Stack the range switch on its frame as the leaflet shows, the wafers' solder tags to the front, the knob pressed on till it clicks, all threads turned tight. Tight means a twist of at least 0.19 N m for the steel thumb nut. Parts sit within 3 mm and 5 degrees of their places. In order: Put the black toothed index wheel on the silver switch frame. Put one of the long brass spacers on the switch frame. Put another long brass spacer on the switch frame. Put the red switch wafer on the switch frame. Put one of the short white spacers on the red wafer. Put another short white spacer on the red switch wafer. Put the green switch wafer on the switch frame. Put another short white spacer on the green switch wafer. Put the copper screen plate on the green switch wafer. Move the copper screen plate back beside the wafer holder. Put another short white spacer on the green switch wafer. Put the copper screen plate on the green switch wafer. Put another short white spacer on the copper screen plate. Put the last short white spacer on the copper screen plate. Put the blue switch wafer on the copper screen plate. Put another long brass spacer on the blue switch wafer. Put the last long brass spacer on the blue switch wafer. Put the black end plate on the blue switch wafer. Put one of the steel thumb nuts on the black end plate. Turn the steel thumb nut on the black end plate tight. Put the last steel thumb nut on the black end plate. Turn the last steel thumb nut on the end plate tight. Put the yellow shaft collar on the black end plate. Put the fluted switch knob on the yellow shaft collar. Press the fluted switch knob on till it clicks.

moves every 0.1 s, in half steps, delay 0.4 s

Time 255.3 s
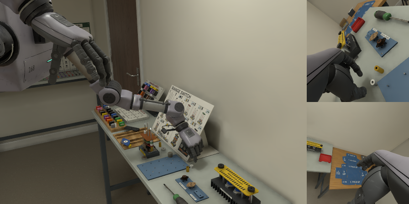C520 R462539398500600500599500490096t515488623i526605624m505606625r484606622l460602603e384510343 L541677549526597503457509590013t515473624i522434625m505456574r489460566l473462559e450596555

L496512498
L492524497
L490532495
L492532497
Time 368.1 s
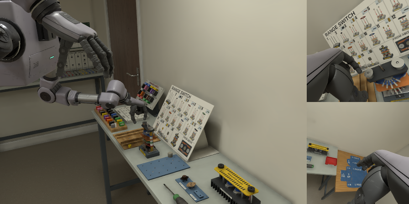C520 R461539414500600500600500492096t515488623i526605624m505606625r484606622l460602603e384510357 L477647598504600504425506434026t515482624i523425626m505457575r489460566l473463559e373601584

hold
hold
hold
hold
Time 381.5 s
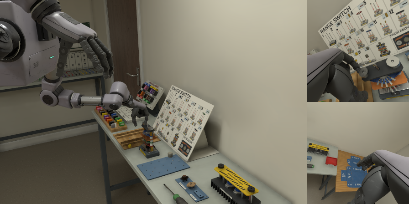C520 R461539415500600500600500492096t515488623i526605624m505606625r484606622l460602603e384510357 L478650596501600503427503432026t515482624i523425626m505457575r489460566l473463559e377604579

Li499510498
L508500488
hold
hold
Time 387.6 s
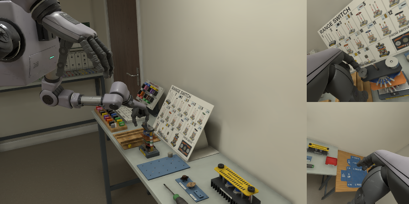C520 R461539415500600500600500492096t515488623i526605624m505606625r484606622l460602603e384510357 L478650596501600503426503433027t515482624i523422626m505457575r489460566l473463559e377604579

L505500488i499515498
L507502496i498516497
L505502509
L503500519i499516497
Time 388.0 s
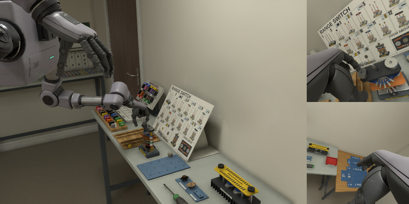C520 R461539415500600500600500492096t515488623i526605624m505606625r484606622l460602603e384510357 L478650595501600503427503432028t515482624i523421626m505457575r489460566l473463559e378604578

L503496519
L501486513i499509498
L495476507500502500500t500499500i500502500
L483480508499506499500t500495500i500494502
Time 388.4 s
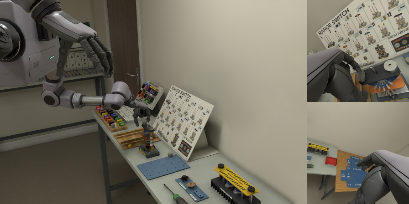C520 R461539414500600500600500492096t515488623i526605624m505606625r484606622l460602603e384510357 L480650595502600502426503433026t515482624i523425626m505457575r489460566l473463559e379604580

L469494517500510500500i501492502
L457524518500516500500t500494500
L451552517500520497500t501495499i500505499m500500499
L448576514501520499500t501483496i498519495m500500497r500500498l500499498
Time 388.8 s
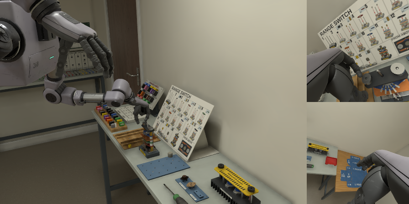C520 R461539414500600500600500492096t515488623i526605624m505606625r484606622l460602603e384510357 L480647598502600502425502434020t515482624i522437623m505457575r489460566l473463559e379602586

L450588513501520499500t500499500i500501500m500499500r500500501l500499500
L456592508500520500500t500494499i500503499m500499500r500501500
L463584509500516500500t500507502i501491503m500500502r500500501l500500501
L474566507500512500500t500505501
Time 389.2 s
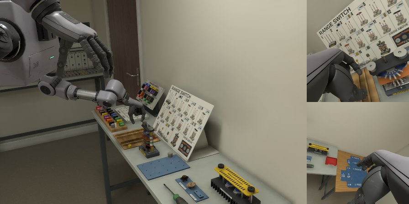C520 R461539415500600500600500492096t515488623i526605624m505606625r484606622l460602603e384510357 L472652602503600502419503442017t515475624i522431625m505457574r489460566l473463559e370594595

L481544503500508500500
L490522504
L496508501
hold
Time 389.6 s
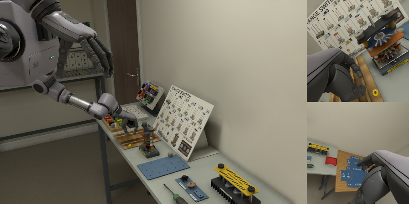C520 R461539414500600500600500492096t515488623i526605624m505606625r484606622l460602603e384510357 L463670604503600502411503454007t515469623i522437624m505456574r489460566l473462559e364593592

hold
hold
hold
hold
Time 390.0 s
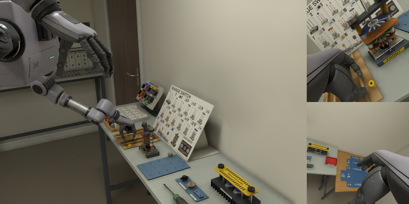C520 R461539414500600500600500492096t515488623i526605624m505606625r484606622l460602603e384510357 L460676605503600502410503457014t515474624i522433626m505457575r489460566l473462559e363593591

L501498499
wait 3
L502512496
L503526492
L503532489
L505530490
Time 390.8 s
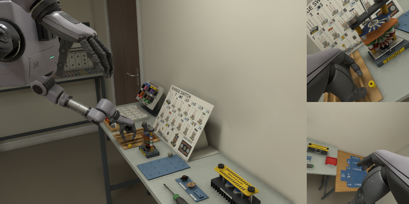C520 R461539414500600500600500492096t515488623i526605624m505606625r484606622l460602603e384510357 L460676605503600502410503457014t515474624i522433626m505457575r489460566l473462559e364593591

L505526493
L505520493
L502512496
hold
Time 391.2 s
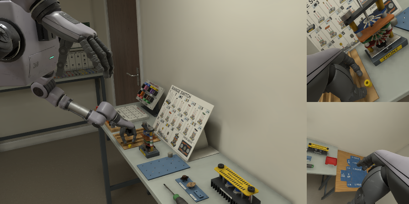C520 R461539414500600500600500492096t515488623i526605624m505606625r484606622l460602603e384510357 L461681603503600502410503457014t515474624i522433626m505457575r489460566l473462559e365596587

hold
Lt500498500i500502500
Lt500495500i500505500
Li500505500
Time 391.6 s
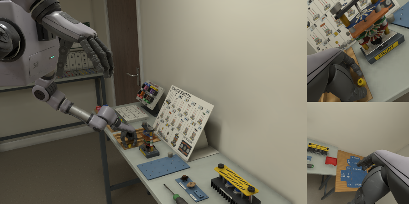C520 R461539414500600500600500492096t515488623i526605624m505606625r484606622l460602603e384510357 L462685602503600502410503457014t515474624i522433626m505457575r489460566l473462559e367598584

Lt500495500i499506500
Lt500495500i499506500
Lt500495500i499506500
Lt500494500i499506500
Lt500493500i499506500
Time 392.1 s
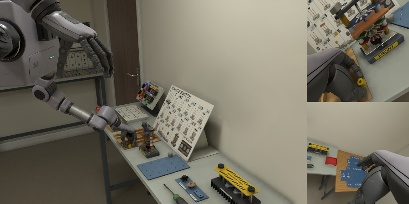C520 R461539414500600500600500492096t515488623i526605624m505606625r484606622l460602603e384510357 L462685602503600502410503457011t515473624i522437626m505457575r489460566l473462559e367598584

Lt501495499i500504499m500500499
Lt501491497i499506497m500500497r500500498l500500498
Lr500500497
Lt501488497i499509497m500500497l500500497
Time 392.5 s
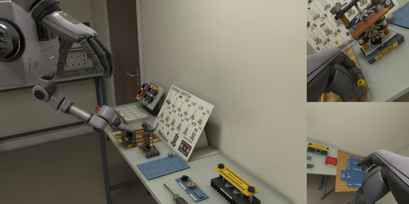C520 R461539414500600500600500492096t515488623i526605624m505606625r484606622l460602603e384510357 L462685602503600502410503457006t515471625i521443626m505457575r489460566l473462559e367598584

Lm500500497r500500497
Lt500497500m500500497r500500497l500500498
Lm500500497l500500498
L500496500t500501501i500499501m500500505r500500505l500500503
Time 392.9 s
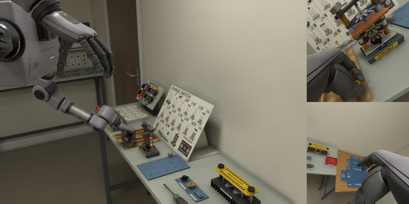C520 R461539414500600500600500492096t515488623i526605624m505606625r484606622l460602603e384510357 L462685602503600502410503457000t515465624i521448624m505457572r489460564l473462558e367599584

L500486500t500498501
L500474500t500502501i500494501l500500504
L500468503500498500500t500505500i501490500r500500501
L498468507500492500500t500509500i501488500
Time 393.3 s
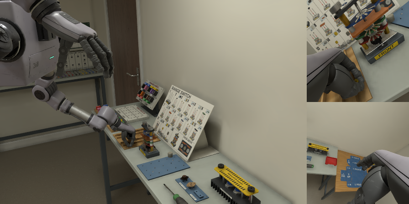C520 R461539414500600500600500492096t515488623i526605624m505606625r484606622l460602603e384510357 L462685602503600502410503457000t515462623i521451624m505457569r489460561l473462555e367599584

L496474517500484500500t500511500i501487500
L493482525499480501500
L492490524500480500500
L493496517500484500500
